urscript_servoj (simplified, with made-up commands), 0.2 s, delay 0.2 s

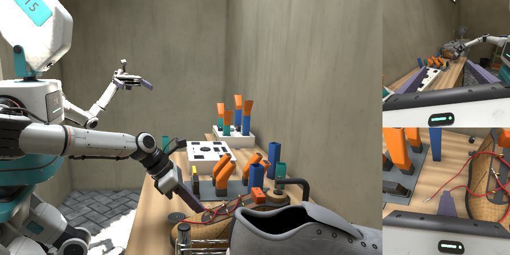R joints 101 66 -114 99 -121 47 54, 613 -397 23, 64 -6 -77, -10 -99 0, 0. L joints 34 50 18 101 -58 89 -31, 439 274 323, 32 -93 -15, -94 -33 7, 128. Torso joints 214. Base. Camera 445 -1091 431, 18 96 -22, 98 -18 1
right: servoj([1.7543, 1.1546, -1.9846, 1.7337, -2.1043, 0.8184, 0.9486])
right: rq_move(255)
left: servoj([0.5855, 0.8721, 0.3206, 1.7602, -1.0149, 1.5618, -0.5346])
left: rq_move(0)
set_torso([0.214])
set_base([0.000, 0.000, 0.0000])

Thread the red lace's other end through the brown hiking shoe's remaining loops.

right: servoj([1.7522, 1.1522, -1.9844, 1.7291, -2.1009, 0.8189, 0.9472])
right: rq_move(219)
set_base([0.000, 0.000, 0.0003])
